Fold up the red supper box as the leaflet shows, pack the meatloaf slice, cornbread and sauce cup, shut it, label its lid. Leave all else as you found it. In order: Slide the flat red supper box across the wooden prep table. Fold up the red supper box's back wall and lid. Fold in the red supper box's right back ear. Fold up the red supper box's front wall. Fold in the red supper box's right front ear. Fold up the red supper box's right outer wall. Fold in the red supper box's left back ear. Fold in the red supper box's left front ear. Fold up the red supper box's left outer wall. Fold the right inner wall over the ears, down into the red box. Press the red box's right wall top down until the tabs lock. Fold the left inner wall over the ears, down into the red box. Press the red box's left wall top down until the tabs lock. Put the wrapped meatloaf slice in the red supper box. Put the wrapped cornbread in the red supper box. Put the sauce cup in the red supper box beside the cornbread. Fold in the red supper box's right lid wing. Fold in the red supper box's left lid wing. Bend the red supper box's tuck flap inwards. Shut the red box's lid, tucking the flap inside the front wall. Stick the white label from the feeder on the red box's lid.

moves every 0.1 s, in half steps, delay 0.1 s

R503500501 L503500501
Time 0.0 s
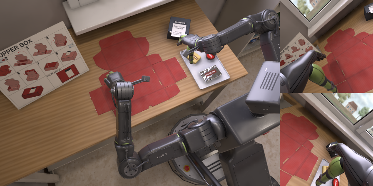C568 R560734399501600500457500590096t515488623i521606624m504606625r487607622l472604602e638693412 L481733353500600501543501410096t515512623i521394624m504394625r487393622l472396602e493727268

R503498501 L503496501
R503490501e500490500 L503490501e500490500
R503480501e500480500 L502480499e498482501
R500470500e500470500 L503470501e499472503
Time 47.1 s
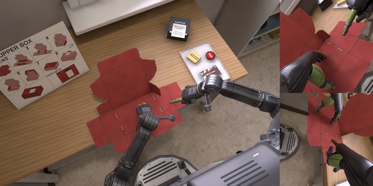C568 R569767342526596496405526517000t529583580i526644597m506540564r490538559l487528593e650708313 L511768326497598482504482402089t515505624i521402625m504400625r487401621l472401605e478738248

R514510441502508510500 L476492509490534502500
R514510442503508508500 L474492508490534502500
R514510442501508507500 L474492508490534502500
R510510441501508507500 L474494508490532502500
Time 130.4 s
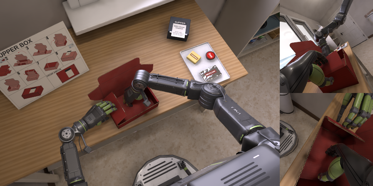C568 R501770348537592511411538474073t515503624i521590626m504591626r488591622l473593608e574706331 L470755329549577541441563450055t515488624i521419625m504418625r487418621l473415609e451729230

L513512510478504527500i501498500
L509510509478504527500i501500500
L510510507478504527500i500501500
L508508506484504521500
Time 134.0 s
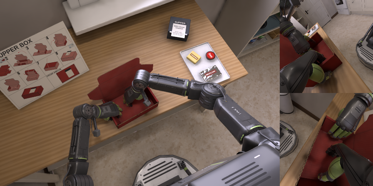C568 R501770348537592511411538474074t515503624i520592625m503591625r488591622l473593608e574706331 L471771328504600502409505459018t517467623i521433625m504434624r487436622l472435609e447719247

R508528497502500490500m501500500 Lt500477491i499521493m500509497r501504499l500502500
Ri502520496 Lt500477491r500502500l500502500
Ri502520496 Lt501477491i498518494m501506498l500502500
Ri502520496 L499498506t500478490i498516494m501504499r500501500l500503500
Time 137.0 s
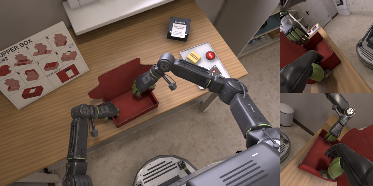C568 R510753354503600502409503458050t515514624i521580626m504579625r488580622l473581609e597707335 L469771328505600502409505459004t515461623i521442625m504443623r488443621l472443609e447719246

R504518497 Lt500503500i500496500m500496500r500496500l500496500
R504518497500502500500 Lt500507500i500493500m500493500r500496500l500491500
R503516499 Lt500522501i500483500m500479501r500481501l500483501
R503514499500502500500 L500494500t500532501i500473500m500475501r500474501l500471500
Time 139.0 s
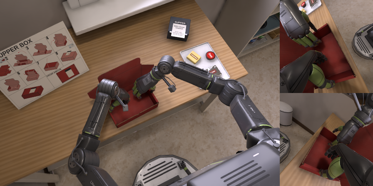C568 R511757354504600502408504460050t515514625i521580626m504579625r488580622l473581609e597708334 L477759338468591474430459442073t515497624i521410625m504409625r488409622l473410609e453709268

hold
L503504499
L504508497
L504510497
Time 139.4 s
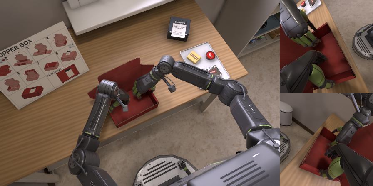C568 R511757354504600502408504460050t515514624i521580626m504579625r488580622l473581609e597708334 L478760338469591474429459442073t515498624i521410625m504409625r488409622l473410609e453710267

L503512499
L501514498
L499516497t500497501
L497520496
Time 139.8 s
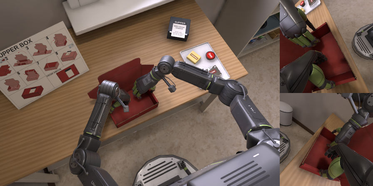C568 R511757354503600502408504460050t515515624i521580626m504579625r488580622l473581609e597708334 L478761338468591474430459442076t515501624i521410625m504409625r488409622l473410609e454710268

Rt500501500 L495524496t501495501
L494526495t501492501
L493528492t501490501
Lt501488501
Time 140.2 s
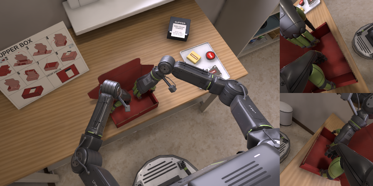C568 R511757354503600502408504460049t514516624i521580626m504579625r488580622l473581609e597708334 L479762339467591474430457442080t515504624i521410625m504409625r488409622l473410609e455710269

Rt500499500 Lt501486501
Lt501485501
Rt501499500 Lt501483501
Lt501482501
Rt501498501 L493528492t501481501
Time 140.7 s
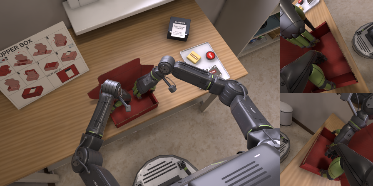C568 R511757354503600502408504460049t514515624i521580626m504579625r488580622l473581609e597708334 L479762339466590473431457443079t515503624i521410625m504409625r488409622l473410609e455710269

Lt501480501
L493530492t501479501
L491532491t502478500
Lt502476500
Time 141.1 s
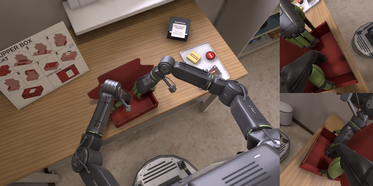C568 R511757353503600502408504460049t514516624i521580626m504579625r488580622l473581609e597708334 L479763339465590473431456443079t515504624i521410625m504409625r488409622l473410609e455710269

Rt501497500 Lt502475500
L493532490t502474500
Rt502496500 Lt501473499
L493530490t502472499
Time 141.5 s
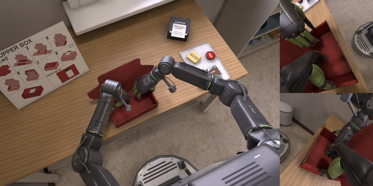C568 R511757353503600502408504460049t515516624i521580626m504579625r488580622l473581609e597709334 L478763339465590473431455443078t515503624i521410625m504409625r488409622l473409609e455710269

L493516490t502471499
R502510501t501496501 L494500493t502471499
R503494499 L498486495t502473498
R508478502500502500500e514488509 L500474496504500491500t502477498
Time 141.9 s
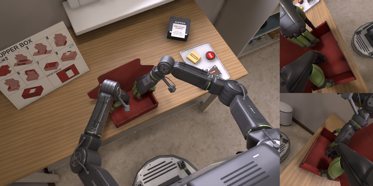C568 R511756353504600502408504460052t516513625i521580626m504579625r488580622l473581609e597708334 L478760338467590473430457443058t516482624i521410625m504409625r488409622l473409609e454710268

R527464513498510504500t500499500e537484511 L495464491509496491500t500502500
R552462522498520504500t499502500 L490458484512490488500t499518502
R574468530498530504500 L482460476517484483500t499521502
R584476537499534506500 L480462473520480481500t499515500
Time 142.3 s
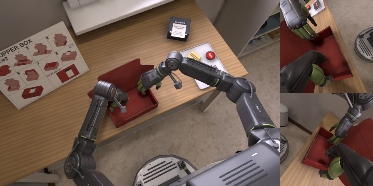C568 R521749358502600500404502474052t515513625i521580626m504579625r488580622l473581609e610706336 L476752336477595479431469435065t516490625i521410625m504409625r488409622l473409609e448710261

R584486537500536504500 L478462472521478479500
R578498532500538500500 L479464470518478480500t500503500
R574502530498538499500 L476478467514474489500
R574502530500536500500 L475492464511468494500
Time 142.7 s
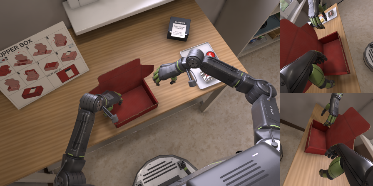C568 R540747367500600500400500505051t515514625i521580626m504579625r488580622l473581609e627704332 L470745329493599491444488418073t515497624i521410625m504409625r488409622l473409609e440712246

R575504528500536500500 L474496461508464497500
R573502527500538500500 L474496461508466497500
R574502530500538500500 L474498461510466498500
R574502530500536500500 L476498462510466498500
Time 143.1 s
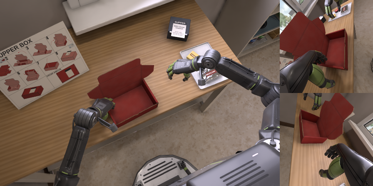C568 R554748373500600500405500530051t515514625i521580626m504579625r488580622l473581609e641701326 L465744322496600496465495407073t515497624i521410625m504409625r488409622l473409609e437713231

R575502528501536498500 L476498462508466497500e488490441
R575502528501538498500 L476498462507466499500
R572502529500538500500 L474496461507466499500
R572502529500536500500 L477496460508466497500
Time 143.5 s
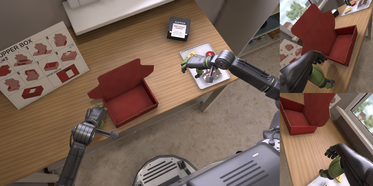C568 R573748380500600500419500559051t515514625i521580626m504579625r488580622l473581609e650697321 L459743313499600502494502400073t515497624i521410625m504409625r488409622l473409609e434711218

R575504528500536500500e533474480 L477496460510466498500
R575502528501536498500e533468482 L477498463509468500500
R575502528501538498500e528474482 L486498478504480500500
R572502529502538501500
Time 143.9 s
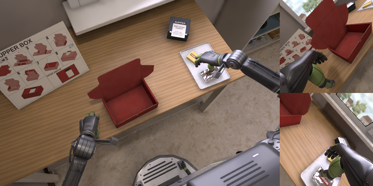C568 R587749386500600500436500577051t515514625i521580626m504579625r488580622l473581609e657691317 L455743307499600507512507401073t515497624i521410625m504409625r488409622l473409609e434709208

R574504530500536500500
R569502528500534500500
R543500516501522498500
R514500504
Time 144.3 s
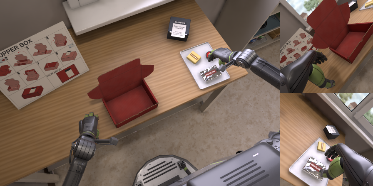C568 R601749392500600500456500590051t515514625i521580626m504579625r488580622l473581609e661688314 L455743307499600507513507401073t515497624i521410625m504409625r488409622l473409609e434709208

hold
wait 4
R498500499
hold
hold
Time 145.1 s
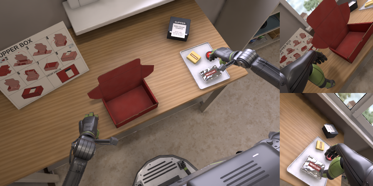C568 R600749392500600500456500590051t515514625i521580626m504579625r488580622l473581609e661688314 L455743307499600507512507401073t515497624i521410625m504409625r488409622l473409609e434709208

hold
Ri500501500
Rt500494501i501508501m500504501r500493498l500499500
Rt500485500i501514501m501513501r500474487l502483498
Rt500478499i502521499m502521501r501463467l505464484
Rt500480497i502519497m502522499r502468453l506460462
Ri502512498m501515499r502486461l505476455
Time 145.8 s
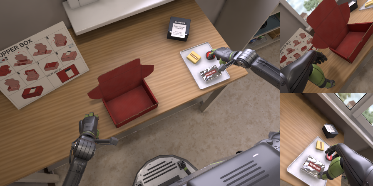C568 R600749392500600500456500590093t515493624i523601625m506599626r489543590l478546593e661688314 L455743307499600507512507401073t515497624i521410625m504409625r488409622l473409609e434709208

Rr501497478l502492470
hold
Rr500501497
Rr500500498l500500498
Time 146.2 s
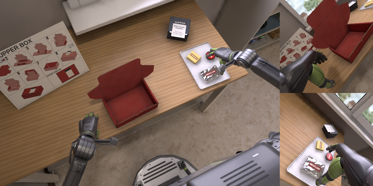C568 R600749392500600500456500590096t515488623i524606624m506606626r490540567l479538563e661688314 L455743307499600507512507401073t515497624i521410625m504409625r488409622l473409609e434709208

hold
hold
Rl500500499
hold
Rl500501499
hold
Rl500501499
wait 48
R499506497t500502501i500498501m500499500
R499546493500502500500t500508502i500492501m500495500
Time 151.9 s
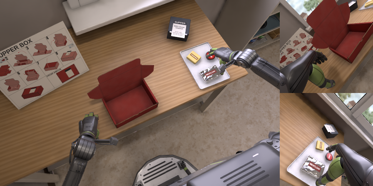C568 R600750392500600500456500590096t515488623i524606624m506606625r490540566l478539560e661688314 L455743307499600507512507401073t515497624i521410625m504409625r488409622l473409609e434709208

R499588488i500493501
R498594490500502500500i500496500m500495500
R500574496i500502499m500495500
R501554498t500501500i500504498
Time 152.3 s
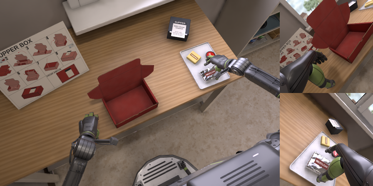C568 R600769390500600500457500590086t515496625i523595627m506599625r490540566l478539560e657696314 L455743307499600507512507401073t515497624i521410625m504409625r488409622l473409609e434709208

R501536498i500504498
R501518498i500504498
R501506498i500504498
Rt500502500i501508498m500499500
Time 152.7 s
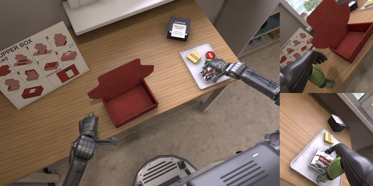C568 R600773390500600500457500590085t515497625i523595627m506598625r490540566l478539560e656699314 L455743307499600507512507401073t515497624i521410625m504409625r488409622l473409609e434709208

Rt500508501i500505499m500496500r500501498l501500498
Rt500504500i501503498m500495500r500501500l501500500
Rt500503500m500495500
Rt500501499i500499499m500495500r500500501
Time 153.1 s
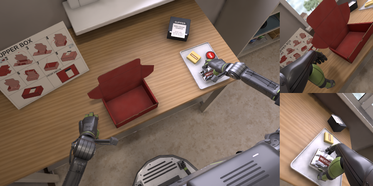C568 R600773390500600500457500590079t515502625i524598626m506593625r490541566l479539560e656699314 L455743307499600507512507401073t515497624i521410625m504409625r488409622l473409609e434709208

Rt500502500i500497500m500495500
Rt500503500i500495500m500495500
Rt500504500m500495500
Ri500496500m501500500
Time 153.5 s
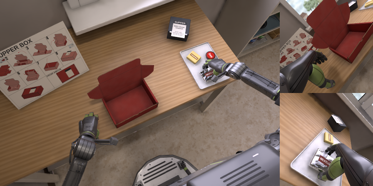C568 R600773390500600500457500590071t515505625i524593626m506588626r490541566l479539560e656699314 L455743307499600507512507401073t515497624i521410625m504409625r488409622l473409609e434709208

Rt500498500i500496500m500501500
Ri500496500
Ri500496500
Ri500496500
Rt500499500i500496500
Rt500499500i500496500
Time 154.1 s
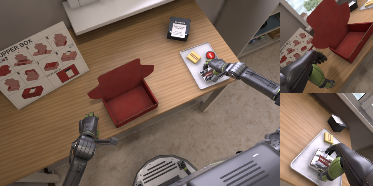C568 R600773391500600500457500590071t515502625i524588626m506589626r490541566l479539560e656699314 L455743307499600507512507401073t515497624i521410625m504409625r488409622l473409609e434709208

Ri500495500
Rt500499500
Rt500503500i500499500m500498500l500500499
Rt500508501i500498500m500496500r500500497l500500497
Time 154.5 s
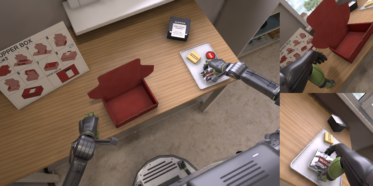C568 R600773391500600500457500590070t515501625i524584626m506589626r490541566l479539560e656699314 L455743307499600507512507401073t515497624i521410625m504409625r488409622l473409609e434709208

Rt501509500m500496499
Rt501508500i499496500m500496499r500500497
Ri499495500r500500497l501500497
Rt500507500i499493500m500496500r500500497
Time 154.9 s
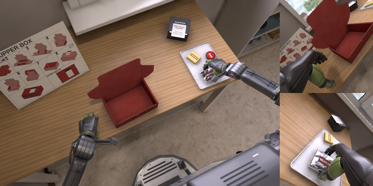C568 R600773390500600500457500590066t515504625i524585626m506586625r490540563l479539557e656699314 L455743307499600507512507401073t515497624i521410625m504409625r488409622l473409609e434709208

Rt500508500m500496500r500500497
Rr500500497l500500498
R501496498
R501476498r500501497l500500498
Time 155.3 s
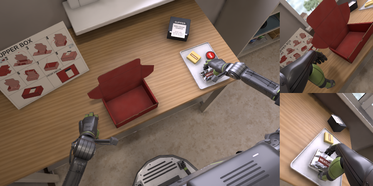C568 R600773390500600500457500590065t515504625i523584626m506585625r490540559l479539554e656699314 L455743307499600507512507401073t515497624i521410625m504409625r488409622l473409609e434709208

R496454498500498500500
R484436497500486500500 L499500497
R468430494500474500500r499501499l500501499
R458430491500466500500
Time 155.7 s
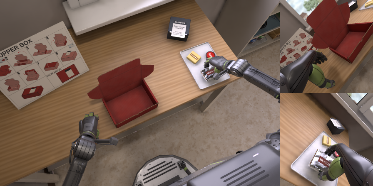C568 R597760390500600500448500585065t515504625i523583626m506584625r490541557l479539552e658693314 L455743307499600507512507401073t515497624i521410625m504409625r488409622l473409609e434709208

R453442487499464502500
R449462483499464502500r500501499l500501499
R441484479500462500500
R438496476500462500500
